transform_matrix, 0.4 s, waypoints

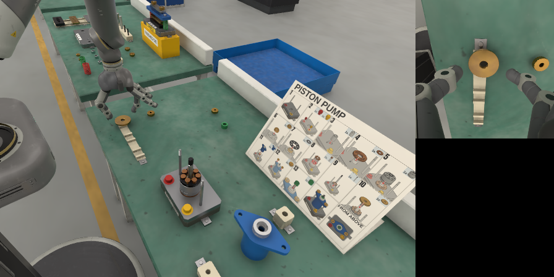R 442 231 63, 0 -1 -100, 99 -15 0, 70, tips 0 -48 176, 30 125 157, 0 45 178, -30 121 160. Base. Camera 150 -566 665, 51 54 -67, 77 -64 6
matrix: 0.147 0.989 -0.001 0.442 0.989 -0.147 -0.005 0.231 -0.005 0.000 -1.000 0.063; gripper: 0.070; thumb: 0.000 -0.048 0.176; index: 0.030 0.125 0.157; middle: 0.000 0.045 0.178; ring: -0.030 0.121 0.160
base: 0.000 0.000 0.000

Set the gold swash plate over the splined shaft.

matrix: 0.138 0.990 0.001 0.441 0.990 -0.138 0.003 0.232 0.003 0.001 -1.000 0.027; index: 0.030 0.125 0.156; middle: 0.000 0.046 0.178; ring: -0.030 0.126 0.156
base: 0.000 0.000 -0.001
